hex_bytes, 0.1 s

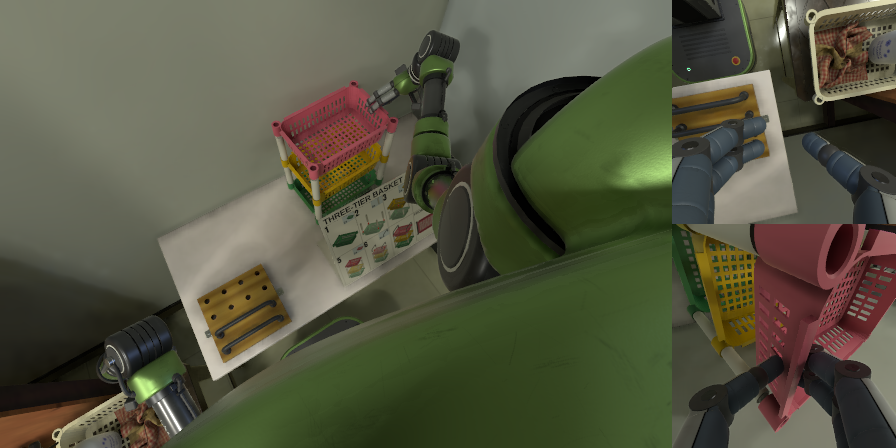R 110 675 694, -76 65 -10, -47 -65 -60, 0, tips 0 -8 144, 12 6 146, -12 7 147. L -409 750 -10, -8 100 -5, -96 -9 -28, 33, tips 0 25 145, 12 -24 146, -12 -25 146. Base. Camera 1029, 0 91 41, 100 0 0

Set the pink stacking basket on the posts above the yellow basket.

8037FB808800800800FFF800800800800800800800800800800800800800800800BDA800800800800800800800800800800800800
